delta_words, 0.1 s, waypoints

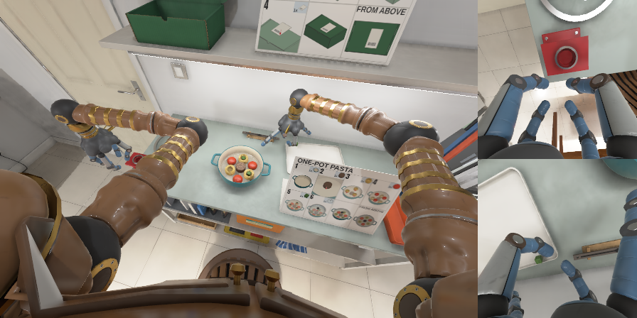R 276 736 661, 2 100 0, -29 0 96, 27, tips 0 -23 163, 145 0 158, 0 24 163, -146 0 158. L -573 648 458, 0 100 0, 93 0 36, 54, tips 0 37 179, 36 0 179, 0 -36 179, -36 0 179. Base. Camera 819, 0 81 58, 100 0 0

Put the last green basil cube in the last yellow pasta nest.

R right 62 down 7 away 23 cw 15 tipright 1 close 1t500500500i499500501m500500501r500500500 L right 0 tipaway 0 open 1t500500500i500500500m500500500r500500500 B500500500
